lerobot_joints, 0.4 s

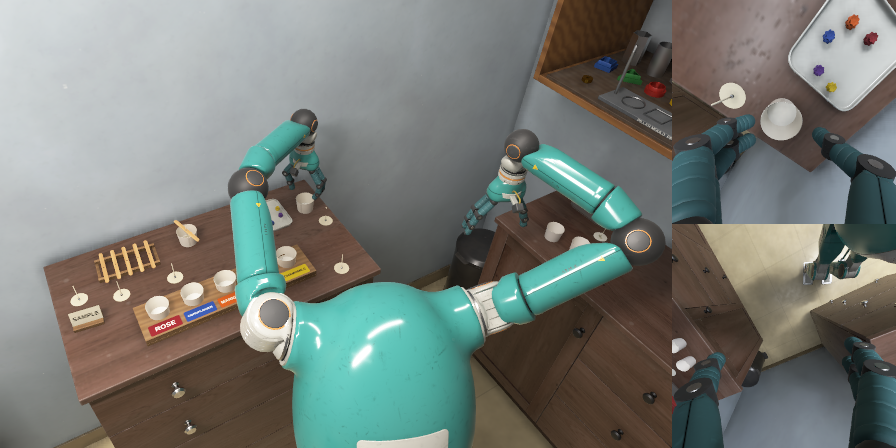R joints 54 132 -3 120 -40 98 126, 283 -336 210, 0 0 -100, 0 100 0, 126, tips 0 -75 146, 12 74 147, -12 74 147. L joints 128 37 -101 51 -61 88 95, 626 102 75, 0 0 -100, 53 85 0, 62, tips 0 40 145, 12 -39 147, -12 -39 147. Torso joints 432. Base. Camera -595 227 1099, 71 -13 -69, -15 -99 4
{"right_j1.pos": 54.5, "right_j2.pos": 131.9, "right_j3.pos": -3.3, "right_j4.pos": 120.0, "right_j5.pos": -40.1, "right_j6.pos": 98.1, "right_j7.pos": 125.7, "right_grip.pos": 100, "right_thumb_x.pos": 0.0, "right_thumb_y.pos": -74.9, "right_thumb_z.pos": 145.6, "right_index_x.pos": 11.5, "right_index_y.pos": 73.6, "right_index_z.pos": 146.7, "right_middle_x.pos": -11.5, "right_middle_y.pos": 73.6, "right_middle_z.pos": 146.7, "left_j1.pos": 127.6, "left_j2.pos": 37.3, "left_j3.pos": -100.8, "left_j4.pos": 50.8, "left_j5.pos": -60.8, "left_j6.pos": 88.4, "left_j7.pos": 94.7, "left_grip.pos": 50, "left_thumb_x.pos": 0.0, "left_thumb_y.pos": 40.2, "left_thumb_z.pos": 145.2, "left_index_x.pos": 11.5, "left_index_y.pos": -39.5, "left_index_z.pos": 146.7, "left_middle_x.pos": -11.5, "left_middle_y.pos": -39.2, "left_middle_z.pos": 146.7, "t1.pos": 432.0, "forward.pos": 0.0, "left.pos": 0.0, "turn_left.pos": 0.0}

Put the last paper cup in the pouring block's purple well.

{"right_j1.pos": 54.6, "right_j2.pos": 131.9, "right_j3.pos": -3.3, "right_j4.pos": 120.0, "right_j5.pos": -40.1, "right_j6.pos": 98.1, "right_j7.pos": 125.7, "right_grip.pos": 100, "right_thumb_x.pos": 0.0, "right_thumb_y.pos": -74.9, "right_thumb_z.pos": 145.6, "right_index_x.pos": 11.5, "right_index_y.pos": 73.6, "right_index_z.pos": 146.8, "right_middle_x.pos": -11.5, "right_middle_y.pos": 73.6, "right_middle_z.pos": 146.8, "left_j1.pos": 125.8, "left_j2.pos": 37.7, "left_j3.pos": -101.2, "left_j4.pos": 53.4, "left_j5.pos": -61.6, "left_j6.pos": 85.5, "left_j7.pos": 96.1, "left_grip.pos": 49, "left_thumb_x.pos": 0.0, "left_thumb_y.pos": 38.8, "left_thumb_z.pos": 145.2, "left_index_x.pos": 11.5, "left_index_y.pos": -39.0, "left_index_z.pos": 146.8, "left_middle_x.pos": -11.5, "left_middle_y.pos": -38.8, "left_middle_z.pos": 146.7, "t1.pos": 432.0, "forward.pos": -0.1, "left.pos": 0.1, "turn_left.pos": 0.0}
